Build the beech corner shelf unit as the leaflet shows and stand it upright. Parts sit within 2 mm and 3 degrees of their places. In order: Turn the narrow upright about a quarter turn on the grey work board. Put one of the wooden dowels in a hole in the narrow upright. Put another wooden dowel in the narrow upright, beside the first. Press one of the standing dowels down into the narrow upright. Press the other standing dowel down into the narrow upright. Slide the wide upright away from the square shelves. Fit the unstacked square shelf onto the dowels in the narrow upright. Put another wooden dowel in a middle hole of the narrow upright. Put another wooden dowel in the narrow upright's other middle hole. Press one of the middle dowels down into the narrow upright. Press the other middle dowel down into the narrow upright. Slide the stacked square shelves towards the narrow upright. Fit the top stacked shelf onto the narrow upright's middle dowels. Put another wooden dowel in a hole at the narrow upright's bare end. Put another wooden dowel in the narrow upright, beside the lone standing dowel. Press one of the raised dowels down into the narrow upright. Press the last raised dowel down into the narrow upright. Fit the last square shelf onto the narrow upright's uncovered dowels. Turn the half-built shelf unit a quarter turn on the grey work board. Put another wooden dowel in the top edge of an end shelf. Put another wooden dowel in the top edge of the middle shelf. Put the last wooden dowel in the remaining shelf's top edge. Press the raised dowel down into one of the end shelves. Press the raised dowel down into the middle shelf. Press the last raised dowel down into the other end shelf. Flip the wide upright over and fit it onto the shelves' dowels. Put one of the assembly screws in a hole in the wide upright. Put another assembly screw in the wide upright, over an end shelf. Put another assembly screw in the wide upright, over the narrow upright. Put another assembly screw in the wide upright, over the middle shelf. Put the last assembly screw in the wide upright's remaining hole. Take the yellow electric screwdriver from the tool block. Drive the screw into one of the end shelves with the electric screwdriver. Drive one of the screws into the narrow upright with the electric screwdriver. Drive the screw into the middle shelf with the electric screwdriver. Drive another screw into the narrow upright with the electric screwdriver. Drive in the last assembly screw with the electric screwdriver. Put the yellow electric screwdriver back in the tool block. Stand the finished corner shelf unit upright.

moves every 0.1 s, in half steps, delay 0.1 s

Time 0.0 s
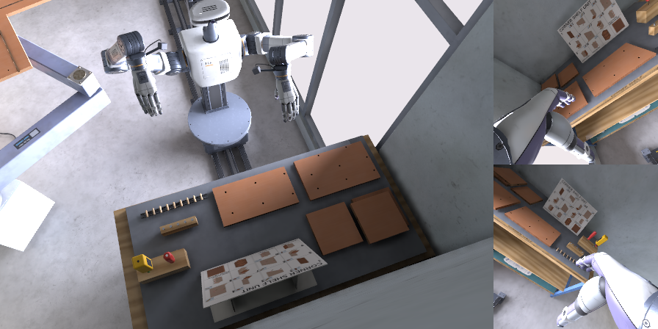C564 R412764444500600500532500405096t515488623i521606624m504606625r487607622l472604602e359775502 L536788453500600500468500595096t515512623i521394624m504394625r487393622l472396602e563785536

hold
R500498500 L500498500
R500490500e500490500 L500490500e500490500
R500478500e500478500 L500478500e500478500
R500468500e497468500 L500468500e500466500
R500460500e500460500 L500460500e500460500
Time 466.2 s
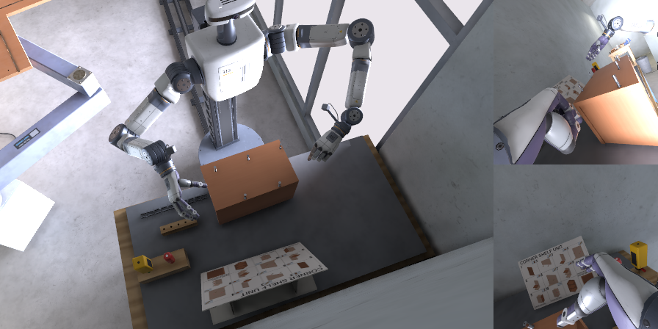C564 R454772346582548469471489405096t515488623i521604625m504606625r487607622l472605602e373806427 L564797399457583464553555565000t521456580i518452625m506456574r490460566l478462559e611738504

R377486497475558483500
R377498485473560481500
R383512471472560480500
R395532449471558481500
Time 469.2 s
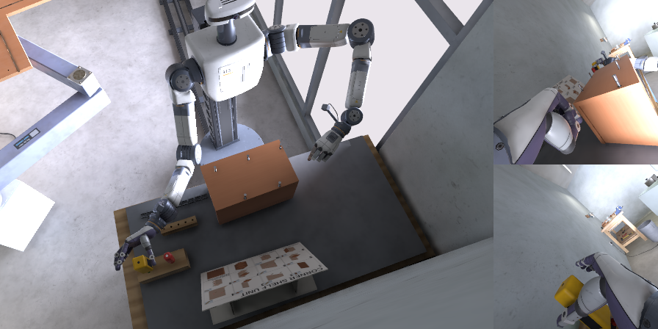C564 R407796293514495401402482487096t515488623i521604625m504606625r487607622l472604602e437832420 L564797399457583464553555565000t521456580i518452625m506456574r490460566l477462559e610738503

R518500458e518470466
R515500461e509472469
R513500465
R509500478
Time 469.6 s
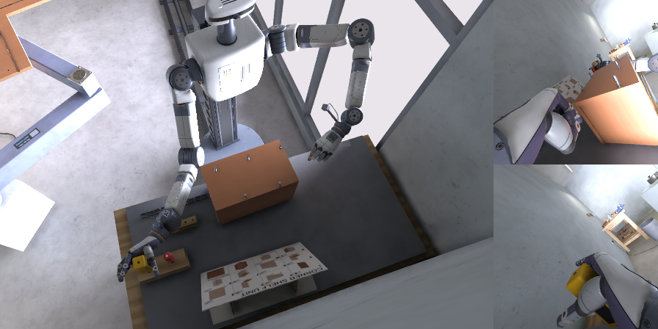C564 R410796285514495401402483487096t515488623i521604625m504606625r487607622l472604602e440826413 L564797399457583464553555565000t521456580i518452625m506456574r490460566l478462559e610738504

R503500492
hold
R500500500
hold
Rt503519502i501501500m500486500r500492501l501489505
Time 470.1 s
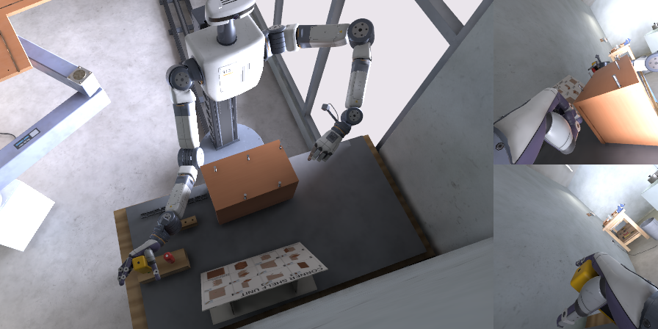C564 R411796284514495401402483487096t515488623i521604625m504606625r487607622l472604602e440825412 L564797399457583464553555565000t521456580i518452625m506456574r490460566l477462559e610738504

Rt504529503i501488503m500479501r500480503l498487506
Rt505545501i502479504m499482501r498479503l495481507
Rt505546494i502479504m499480498r497479501l497481505
Rt506547484i502478501m500480496r499479499l498481503
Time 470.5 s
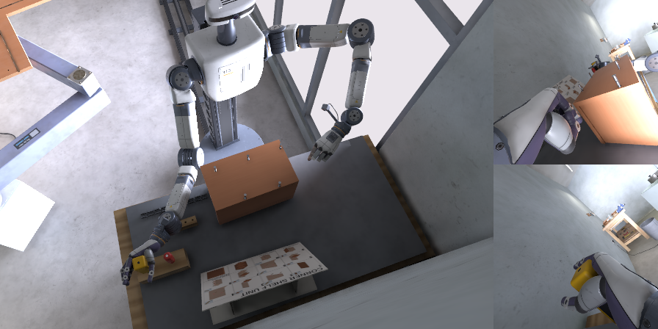C564 R411796284514495401402483487043t520528625i523587628m503584626r485585625l468585610e440825412 L564797399457583464553555565000t521456580i518452625m506456574r490460566l477462559e610738504

Rt506544476i501478499m501480495r501479497l502482501
Rt505541472i502478498m501482493r502480496l504482499
Rt503537470i501479497m501483492r502481494l505483498
Rt502534468i499479496m501483491r502482492l505483496
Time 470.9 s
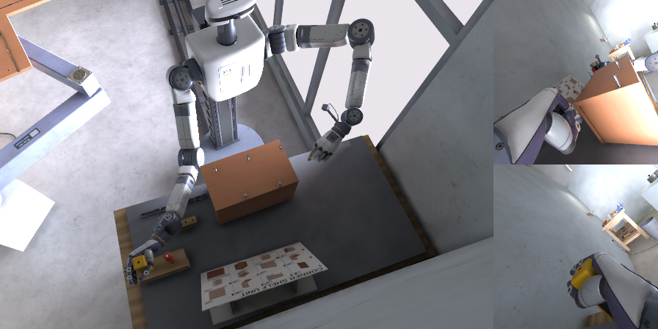C564 R411796284514495401402483487005t524546615i526572628m504559618r487559621l471562610e440825412 L564797399457583464553555565000t521456580i518452625m506456574r490460566l478462559e610738504

Rt502532467i497480495m501485490r503483491l506484495
Rt502530466i495481494m500486488r503484489l506485494
hold
hold
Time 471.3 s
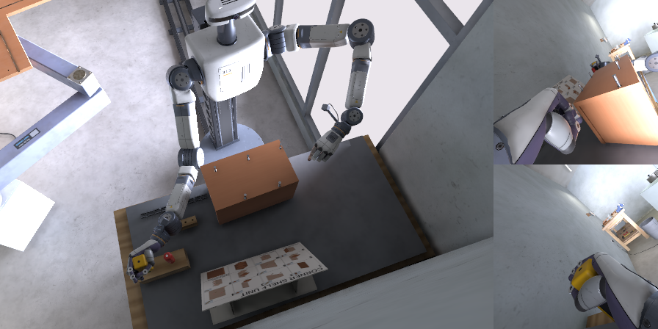C564 R411796284514494401402483487000t524550606i523557624m505541605r490539608l476545605e440825412 L564797399457583464553555565000t521456580i518452625m506456574r490460566l478462559e610738504

Ri497482491m500490486r502488486l507487491
R500496500i497482491m500490486r501488486l507488491
R500486500i497482491m500491486r501489486l505490492
R501472501i497483490m500495487r500493487l503495496
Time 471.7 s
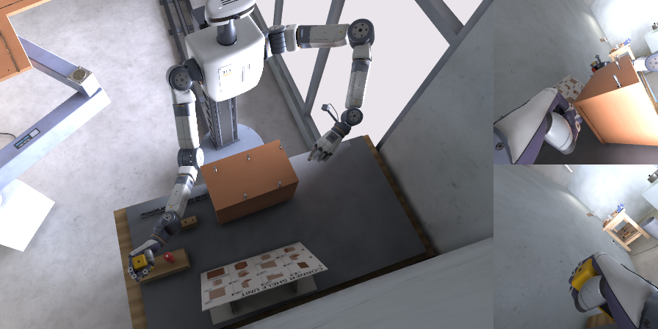C564 R410795284514494401402483487000t524550604i523552621m505531590r491527595l478538600e440825412 L564797399457583464553555565000t521456580i518452625m506456574r490460566l478462559e610738504

R501460501m500497489r501494488
R501456501m501497488r501493484l504497498
R500448500
R500442500503500500500m501499490r501496489
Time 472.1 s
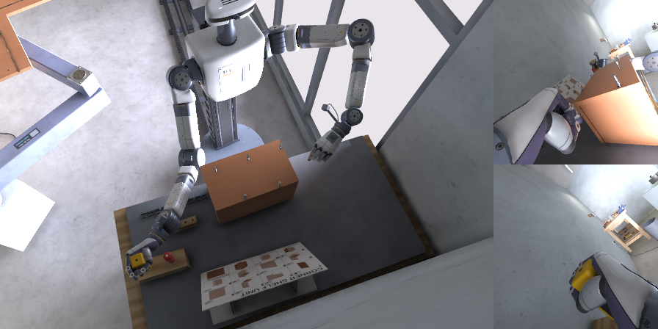C564 R411787284514494401402483487000t524550602i521550619m505530586r492526588l477538600e441823410 L564797399457583464553555565000t521456580i518452625m506456574r490460566l478462559e610738504

R500432500r501495486
R501432501r501494485l505496497
R501442501i499487493
R500458500503500500500
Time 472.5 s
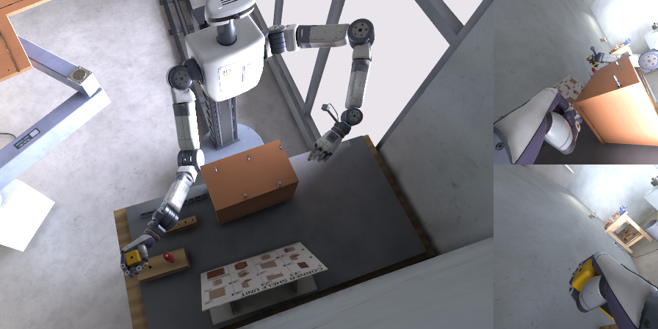C564 R410773284514494401402483487000t524550601i521549618m505530586r492526586l477538600e441819406 L564797399457583464553555565000t521456580i518452625m506456574r490460566l478462559e610738504

R501480499
hold
hold
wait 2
R500498503
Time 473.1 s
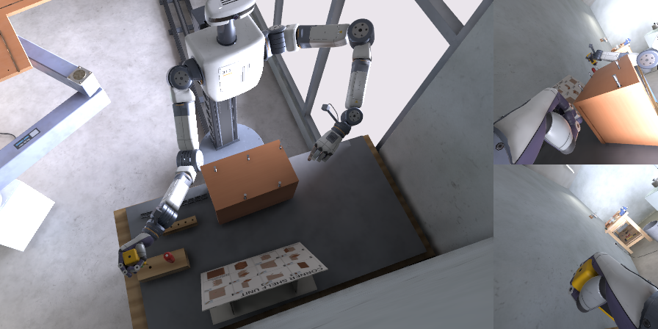C564 R411771284514495401402483487000t523550601i520549618m505530586r492526586l477538600e440818406 L564797399457583464553555565000t521456580i518452625m506456574r490460566l477462559e610738504

hold
R500498503
hold
hold
hold
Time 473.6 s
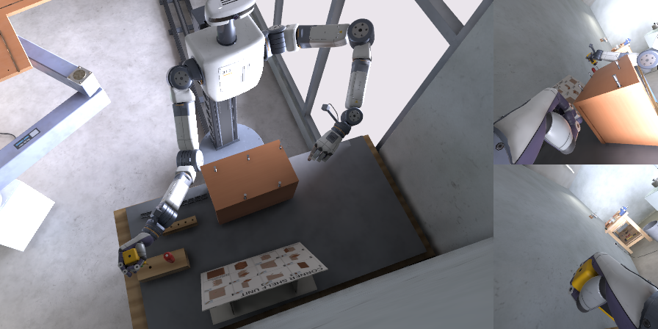C564 R411771284514495401402483487000t523550601i520549618m505530586r492526586l477538600e440818406 L564797399457583464553555565000t521456580i518452625m506456574r490460566l478462559e610738504

R500500500 L501496501
Re496494504 L501490501e500490500
Re496488507 L500480500e500480500
Re500480508 L499472501e501472499
Re504478510 L499468501e500468500
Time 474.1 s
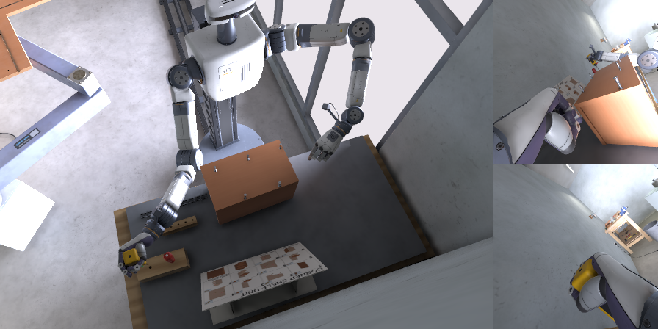C564 R410771284514495401402483487000t523550601i520549618m505530586r492526586l477538600e440816407 L564794399457583464553555565000t521456580i518452625m506456574r490460566l478462559e610735504

Re505474511 L501464501e500462500
Re505474511 L501462501e500462500
Re504472510 L501464501e500464500
Re503474509 L500466500e500466500
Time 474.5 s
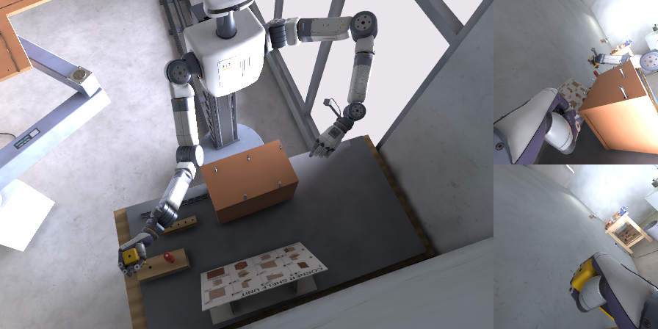C564 R411771284514495401402483487000t523550601i520549618m505530586r492526586l477538600e441810409 L564786399457583464553555565000t521456580i518452625m506456574r490460566l478462559e610727504

Re501478507 L500472500e500472500
R500498500 L499482501e500482500
L501490501
hold
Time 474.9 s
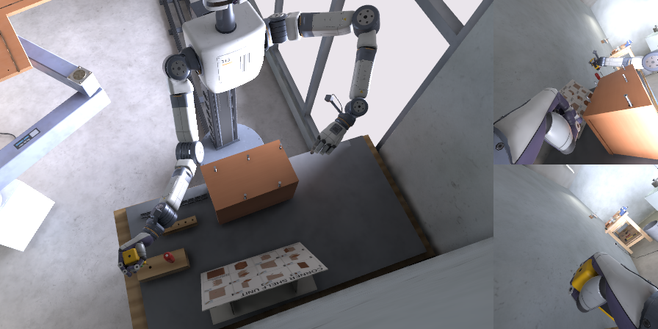C564 R410771284514495401402483487000t523550601i520549618m505530586r492526586l477538600e441807410 L564781399457583464553555565000t521456580i518452625m506456574r490460566l478462559e610723504

hold
hold
hold
R501498499 L499500501 B499500500
R503498494 B497500500
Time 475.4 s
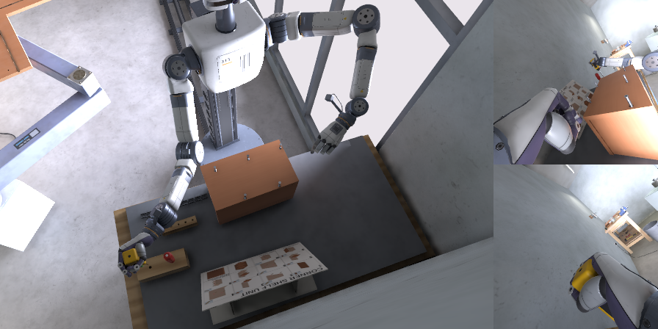C564 R410771284514495401402483487000t523550601i520549618m505530586r492526586l477538600e441807410 L564781399457583464553555565000t521456580i518452625m506456574r490460566l478462559e610723504

R504498490 B494501500
R504496487 B492502500
R507496482 B490502500
R509496478 B488502500
